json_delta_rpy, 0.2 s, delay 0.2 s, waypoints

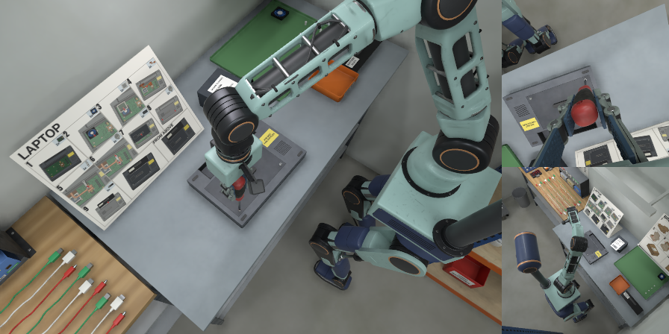R 380 360 196, 0 0 -100, 12 99 0, 31. Base. Camera 179 574 884, 27 -36 -89, -79 -61 0

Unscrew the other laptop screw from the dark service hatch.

{"arm": {"position": {"x": 0.3, "y": -0.4, "z": 4.6}, "rotation": {"roll": 0.0, "pitch": 0.0, "yaw": -42.0}, "grip": 0.00}, "base": {"forward": -0.1, "left": 0.2, "turn_left": 0.0}}
